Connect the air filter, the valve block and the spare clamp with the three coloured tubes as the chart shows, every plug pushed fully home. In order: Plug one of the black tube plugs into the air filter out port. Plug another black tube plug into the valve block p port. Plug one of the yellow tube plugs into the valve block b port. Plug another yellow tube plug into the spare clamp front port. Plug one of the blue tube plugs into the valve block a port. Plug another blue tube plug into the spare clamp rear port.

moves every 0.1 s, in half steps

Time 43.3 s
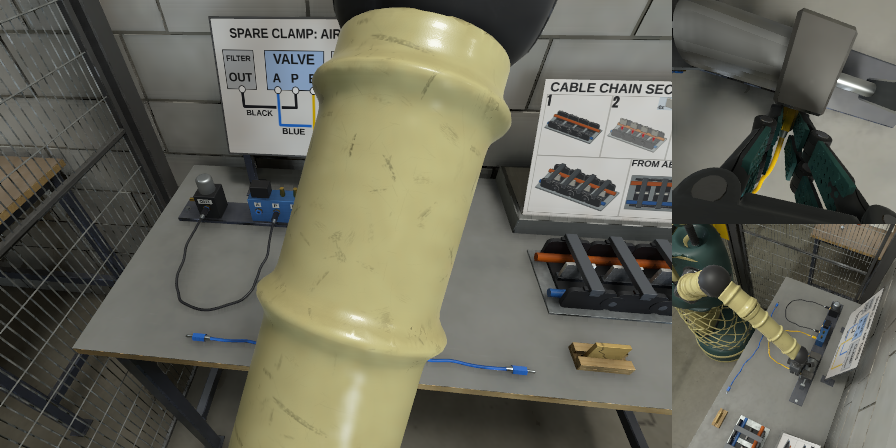C545 R531651395500600499599500489014e518515306

R501502516
R503502517
hold
hold
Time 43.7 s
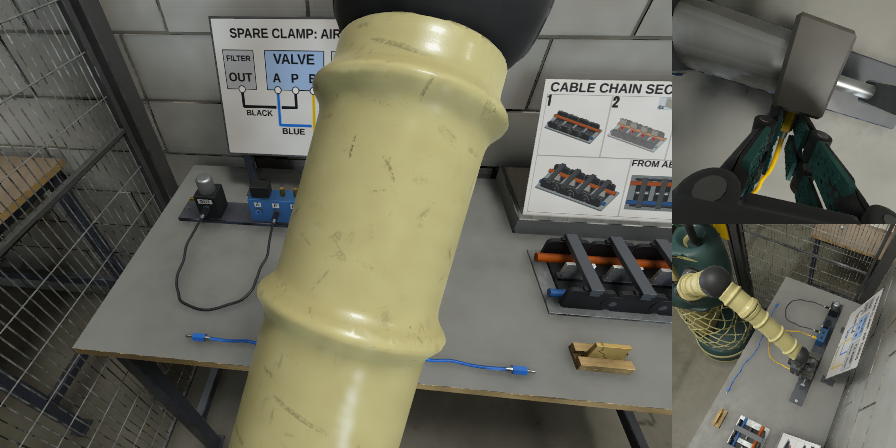C545 R531651396500600498599500489014e518516307

hold
R501500504
R500500494
R499500493
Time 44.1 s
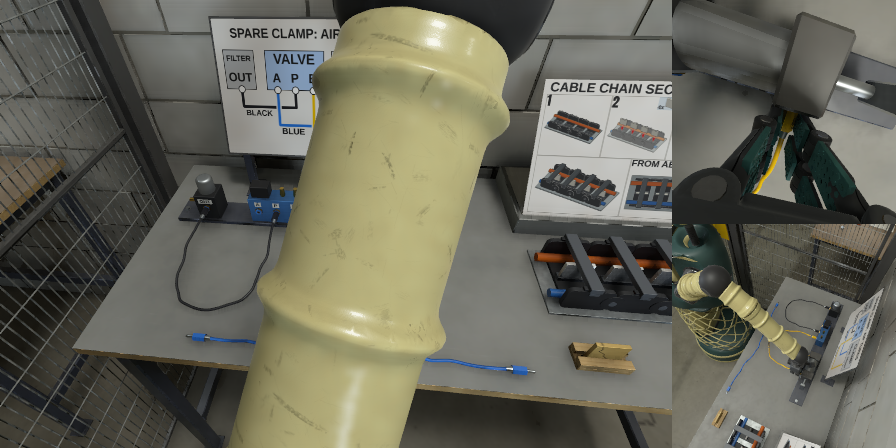C545 R531651396500600500599500489014e518515306

hold
hold
R499500499500500500518
R499500501
R499496501
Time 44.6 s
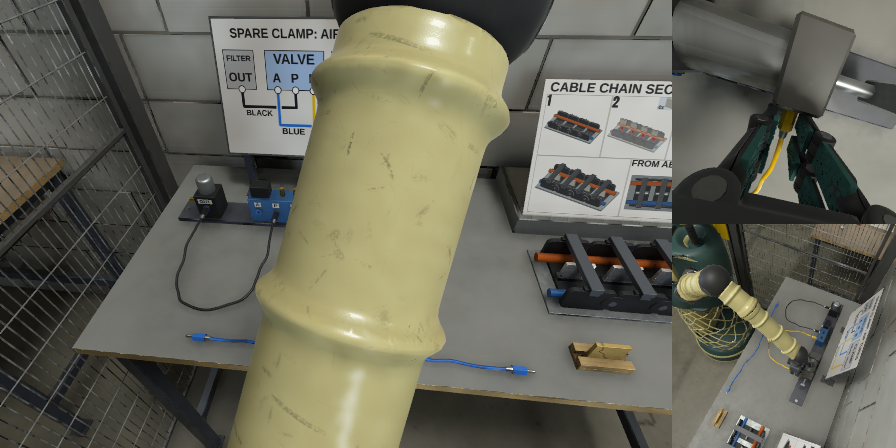C545 R531651396500600500599500488030e517515306

R497490497
R493462482
R481436466500498500500
R445436447500486500500
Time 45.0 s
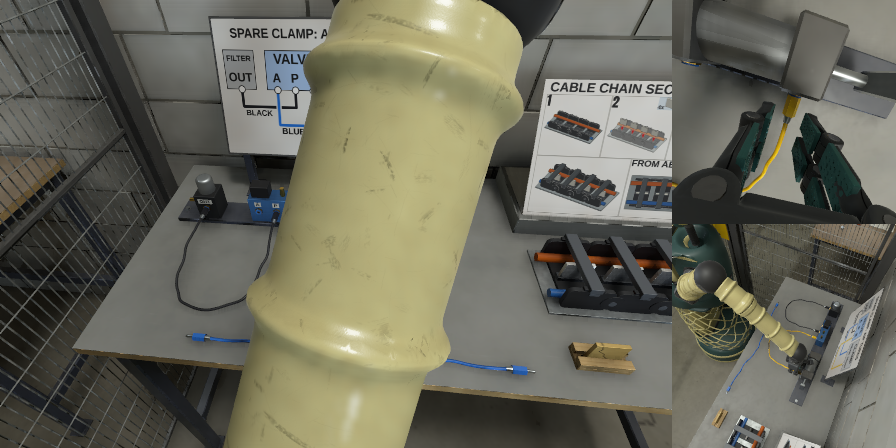C545 R530644392500600500599500489032e516510300

R410458437500472500500
R389484435500460500500
R382500436499452501500
R380506438497448500500
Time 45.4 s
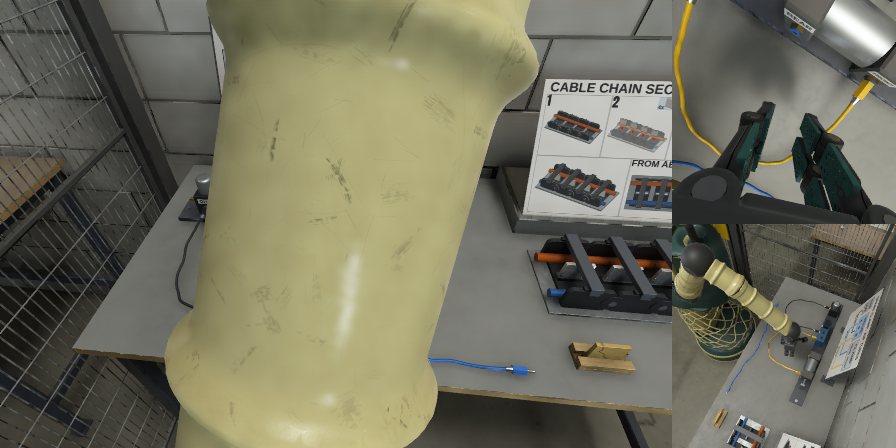C545 R508639378500600500599500517032e509501289

R380508438500446500500e483482474
R379508436499446501500
R379506436499446501500
R379506439499446501500
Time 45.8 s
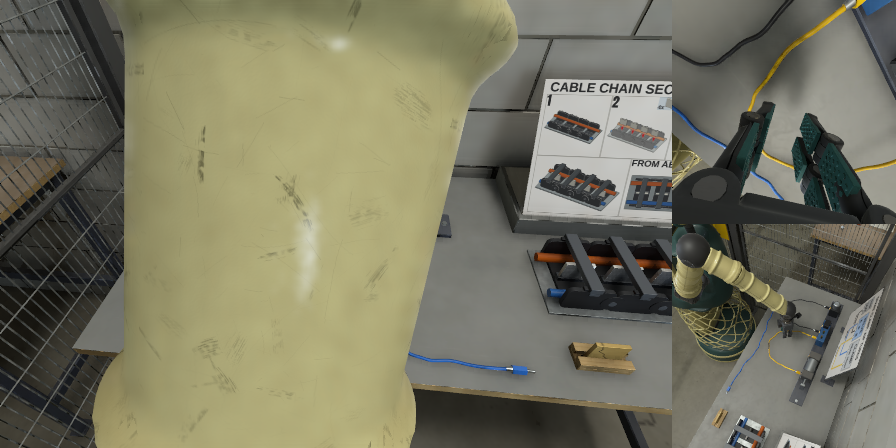C545 R482640365501600500584499554032e504497284

R378508438499446501500
R380508438499446501500
R380508438500448503500
R379508439500448503500
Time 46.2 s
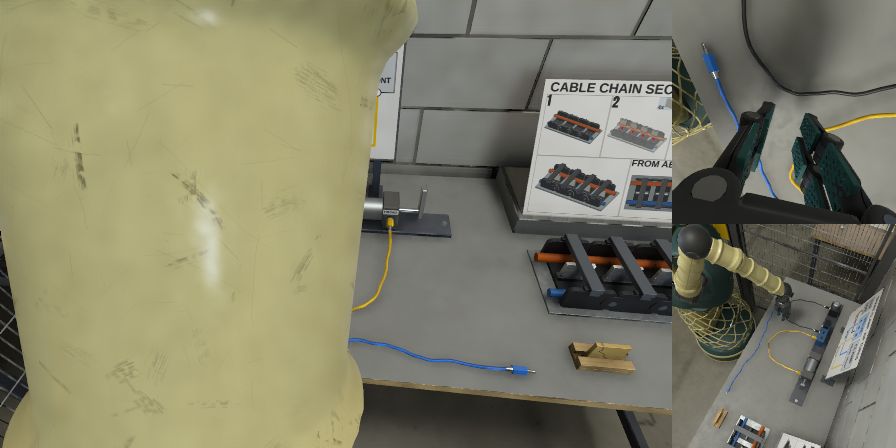C545 R456642352501600500556499583032e496495283

R380510438499448501500
R388512442499450501500
R402514448500456503500
R427514460500472503500
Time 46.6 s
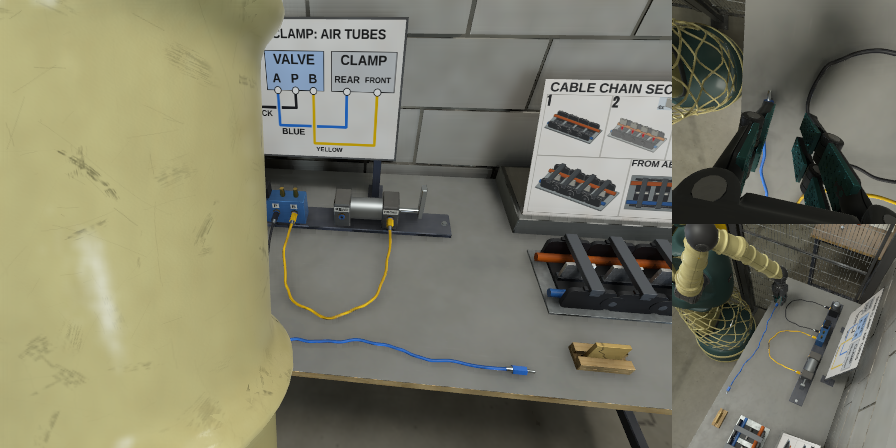C545 R432645339501600501523499597032e486495284

R451512473499488501500
R473508487
hold
hold
